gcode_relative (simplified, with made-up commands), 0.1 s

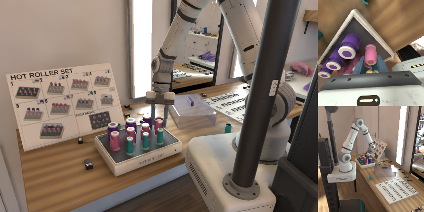R 319 263 100, -32 11 -94, -33 -94 0, 35. Base. Camera -446 467 533, 88 -23 -41, -24 -97 3

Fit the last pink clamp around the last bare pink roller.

G91 G1 X0.2 Y-0.1 Z-6.6 A0.0 B0.0 C0.0 S25.6
